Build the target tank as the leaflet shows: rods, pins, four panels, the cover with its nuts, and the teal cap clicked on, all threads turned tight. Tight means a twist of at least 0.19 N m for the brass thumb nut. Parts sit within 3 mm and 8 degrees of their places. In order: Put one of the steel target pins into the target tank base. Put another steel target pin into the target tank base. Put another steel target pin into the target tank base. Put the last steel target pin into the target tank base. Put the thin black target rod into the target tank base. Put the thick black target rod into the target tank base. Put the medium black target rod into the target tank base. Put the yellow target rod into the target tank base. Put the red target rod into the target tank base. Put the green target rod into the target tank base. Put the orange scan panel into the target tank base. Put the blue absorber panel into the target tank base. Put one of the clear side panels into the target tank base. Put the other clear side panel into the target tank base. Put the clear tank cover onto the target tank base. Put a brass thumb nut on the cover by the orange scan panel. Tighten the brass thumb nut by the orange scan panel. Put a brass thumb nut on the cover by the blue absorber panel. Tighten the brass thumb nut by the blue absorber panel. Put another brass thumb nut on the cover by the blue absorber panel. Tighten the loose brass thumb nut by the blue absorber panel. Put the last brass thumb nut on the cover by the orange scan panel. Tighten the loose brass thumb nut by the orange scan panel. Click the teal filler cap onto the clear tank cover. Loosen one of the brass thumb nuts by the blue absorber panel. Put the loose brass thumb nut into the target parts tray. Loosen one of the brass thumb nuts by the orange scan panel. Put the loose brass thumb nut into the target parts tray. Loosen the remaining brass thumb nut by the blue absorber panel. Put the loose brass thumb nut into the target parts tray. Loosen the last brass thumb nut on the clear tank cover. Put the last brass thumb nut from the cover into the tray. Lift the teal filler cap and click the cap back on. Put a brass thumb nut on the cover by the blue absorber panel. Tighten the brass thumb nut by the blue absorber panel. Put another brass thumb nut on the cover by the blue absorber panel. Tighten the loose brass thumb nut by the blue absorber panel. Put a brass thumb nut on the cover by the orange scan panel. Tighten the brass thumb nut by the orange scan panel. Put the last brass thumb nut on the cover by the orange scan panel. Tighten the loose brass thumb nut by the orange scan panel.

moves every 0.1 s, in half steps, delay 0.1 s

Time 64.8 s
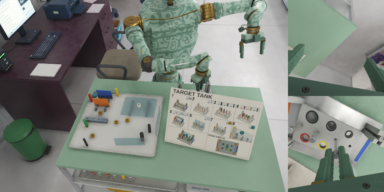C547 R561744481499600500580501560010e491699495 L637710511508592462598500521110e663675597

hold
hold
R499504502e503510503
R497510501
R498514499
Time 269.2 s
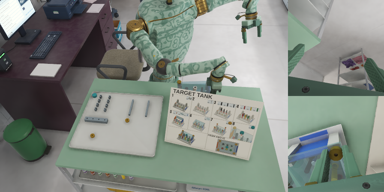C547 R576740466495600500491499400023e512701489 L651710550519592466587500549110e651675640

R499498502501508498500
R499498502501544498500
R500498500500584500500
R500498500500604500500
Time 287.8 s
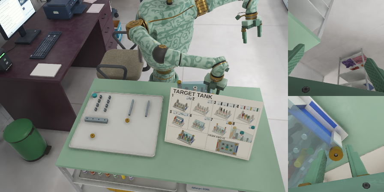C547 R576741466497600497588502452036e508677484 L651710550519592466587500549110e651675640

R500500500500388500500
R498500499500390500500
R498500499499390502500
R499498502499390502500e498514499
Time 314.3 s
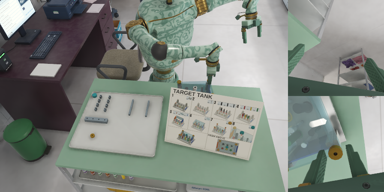C547 R578740495501600499507501600036e507672484 L651710550519592466587500549110e651675640

R499500502500390500500
R499500502499388502500
R499500502497388501500
R499498502500390500500
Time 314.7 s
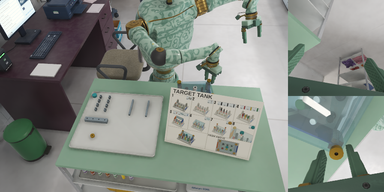C547 R578740495500600500431500573036e506680483 L651710550519592466587500549110e651675640

R499498502500390500500
R497500501500390500500
R497502501500388500500
R499500502500390500500
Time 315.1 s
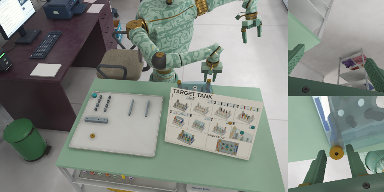C547 R578740495499600501400499498036e506687484 L651710550519592466587500549110e651675640

R500500500498390499500
R498500499498392499500
R497500501500394500500
R499498502500404500500
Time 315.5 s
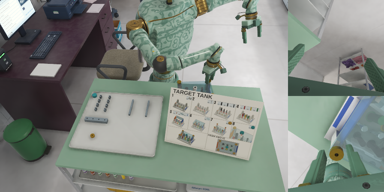C547 R578740495497600501434499425036e508693485 L651710550519592466587500549110e651675640

R500498500500418500500
R500500500500434500500
R500500500500454500500
R497500501500472500500
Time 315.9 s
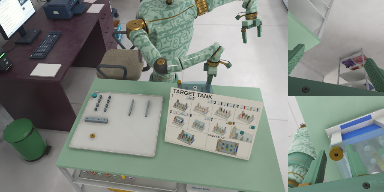C547 R578740495497600500490500400036e509697487 L651710550519592466587500549110e651675640

hold
hold
R500500500500500500500
R500500500500500500464
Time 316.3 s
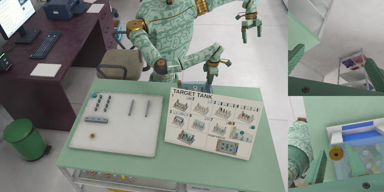C547 R577740495496600500503500400036e509698487 L651710550519592466587500549110e651675640

hold
R499498502
hold
R499498502500524500500
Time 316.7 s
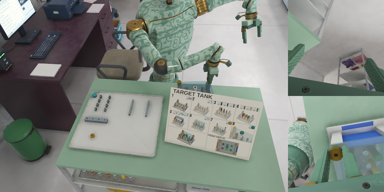C547 R578741495496600500503500400023e509698487 L651710550519592466587500549110e651675640

R500498500498566499500
R500498500500596500500
R500498500500608500500
R500498500500608500500
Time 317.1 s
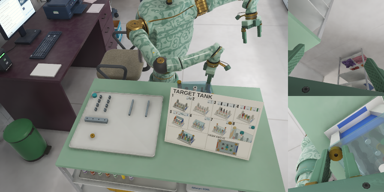C547 R578741495497600501453499412022e508695486 L651710550519592466587500549110e651675640

R500498500500608500500
R499498502500608500500
R499498502500608500500
R499498502500606500500
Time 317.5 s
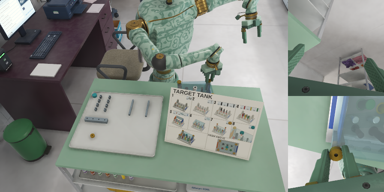C547 R577741495499600501404499474022e507688484 L651710550519592466587500549110e651675640

R499498502500606500500e497478497
R499498502500606500500
R499498502500608500500
R500498500500608500500
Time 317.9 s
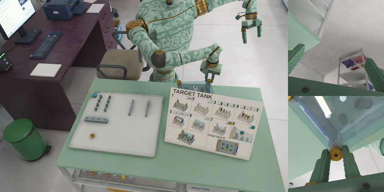C547 R577741495500600500414500551022e506683483 L651710550519592466587500549110e651675640

R502498501500606500500
R502498501500608500500
R502498501501608498500
R502498501501608498500
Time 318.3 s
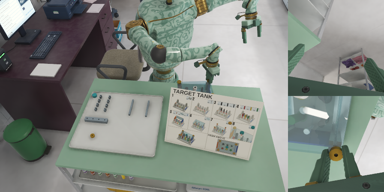C547 R577741495501600499477501597022e506675484 L651710550519592466587500549110e651675640

R502498501500606500500
R502498501500606500500
R502498501500608500500
R502498501500608500500
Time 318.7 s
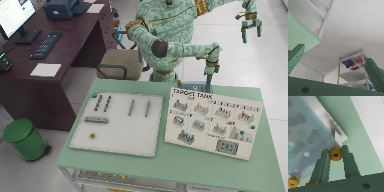C547 R577741495500600497555502584022e508668485 L651710550519592466587500549110e651675640

R502498501498606499500
R500498500498606499500
R500498500500608500500
R500498500500602500500
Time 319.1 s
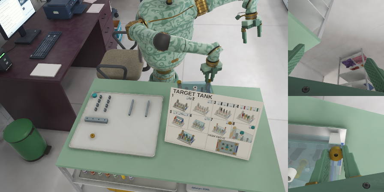C547 R577741495498600497598502519022e510660489 L651710550519592466587500549110e651675640

R500498500498594499500
R500498500498580499500e517470522
R500498500500566500500
R500498500500544500500
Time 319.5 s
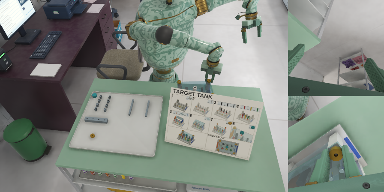C547 R577740495497600497589502454022e513654493 L651710550519592466587500549110e651674640

R500498500498520499500
hold
hold
R500498500500500500514
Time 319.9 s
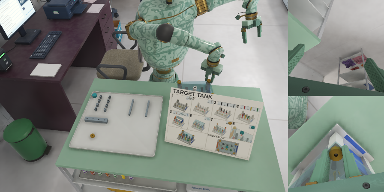C547 R577740495497600497581501442022e514652495 L651710550519592466587500549110e651674640

hold
hold
hold
R500500500500492500500
R500500500500452500500
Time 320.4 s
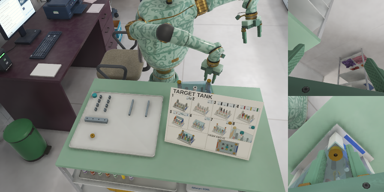C547 R577740494497600497581501442036e514652495 L651710550519592466587500549110e651674640

R499500502500412500500
R498498499500394500500
R498498499500390500500
R500500500500388500500
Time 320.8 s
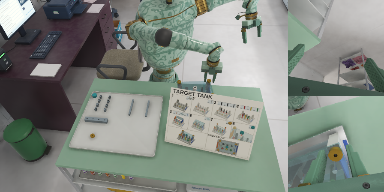C547 R577740495497600497600502493036e512657491 L651710550519592466587500549110e651674640

R500500500500390500500
R499500502500390500500e489532485
R499500502500390500500
R499500502500388500500
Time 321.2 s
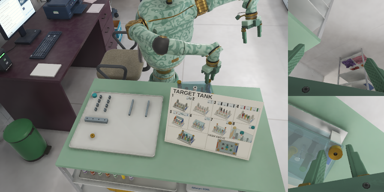C547 R577740495500600497573502569036e509665487 L651710550519592466587500549110e651675640

R500498500500390500500
R499500502500390500500
R500500500498390499500
R500500500498388499500
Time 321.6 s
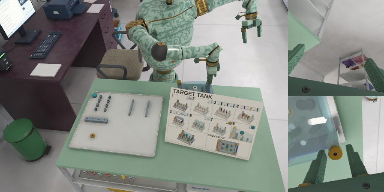C547 R578740495501600499498501600036e507673484 L651710550519592466587500549110e651675640

R499500502500390500500
R499500502499390502500
R499500502499390502500
R499500502500388500500
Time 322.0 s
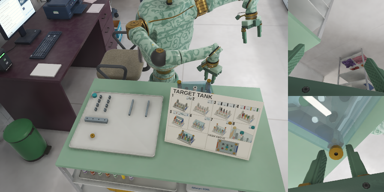C547 R578741495500600500425500566036e506681483 L651710550519592466587500549110e651675640

R499500502500388500500
R499500502498388499500
R499500502498388499500
R498500499500390500500
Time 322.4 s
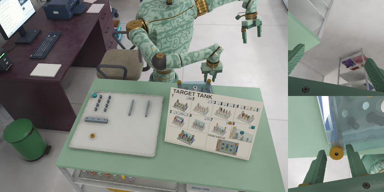C547 R578741495499600501401499488036e507688484 L651710550519592466587500549110e651675640

R498498499500390500500
R498498499500394500500
R499500502500398500500
R499500502500412500500
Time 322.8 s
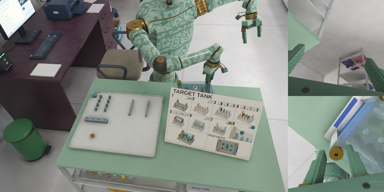C547 R578741495497600501441499419036e508694485 L651710550519592466587500549110e651675640

R500500500500426500500
R500500500500444500500
R499498502498460499500
R497498501498480499500
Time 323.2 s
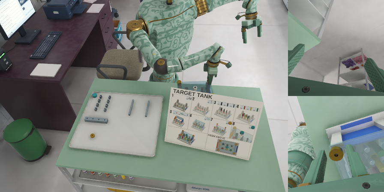C547 R578741495496600500494500400036e509698487 L651710550519592466587500549110e651675640

R498500499500494500500
R500500500
R499498502500500500464
R499498502
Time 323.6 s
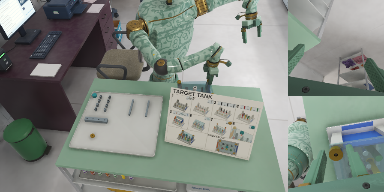C547 R578741495496600499503500400036e509699487 L651710550519592466587500549110e651675640

hold
hold
R499500502500508500500
R500500500500546500500
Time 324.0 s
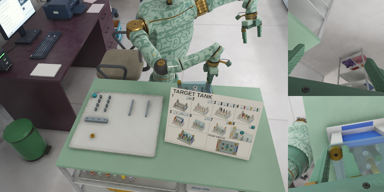C547 R578741495496600499503499400023e509699487 L651710550519592466587500549110e651675640

R500500500500586500500
R500500500500604500500
R500500500500606500500
R500500500500606500500
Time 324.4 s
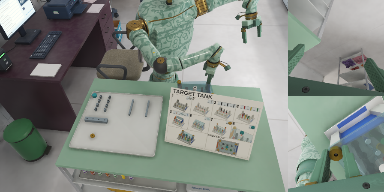C547 R578741495497600500452499412022e508694485 L651710550519592466587500549110e651675640

R500500500500608500500
R500500500500606500500
R499500502500608500500e493478495
R499500502501608498500
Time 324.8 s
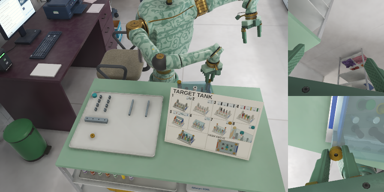C547 R577741495498600501404499473022e507687484 L651710550519592466587500549110e651675640

R499500502501608498500
R500500500500606500500
R500498500500606500500
R500498500500608500500
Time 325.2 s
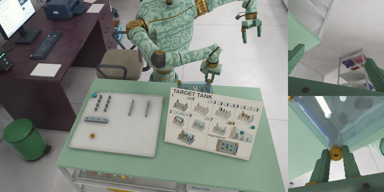C547 R577741495500600501414500551022e506682483 L651710550519592466587500549110e651675640

R500498500500606500500
R502500501500606500500
R502500501500608500500
R502500501500608500500
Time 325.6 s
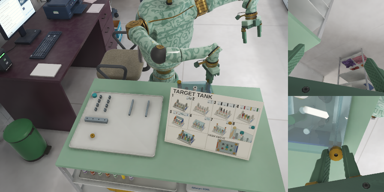C547 R577741495501600499477501597022e506675484 L651710550519592466587500549110e651675640

R502500501500608500500
R500500500500608500500
R500500500500608500500
R502500501500606500500
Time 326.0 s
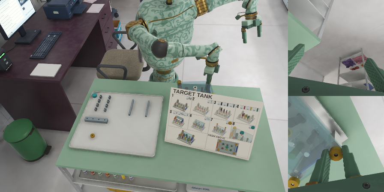C547 R577741495500600497555502584022e508667486 L651710550519592466587500549110e651675640

R502500501500606500500
R500500500500608500500
R500500500500606500500
R500500500500598500500
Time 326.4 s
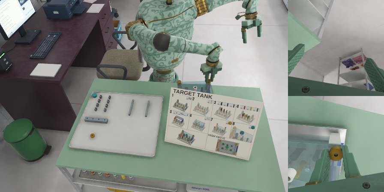C547 R577741495498600497598502519022e511660489 L651710550519592466587500549110e651675640

R500500500500586500500
R500500500498572499500
R500500500500558500500
R500498500500532500500
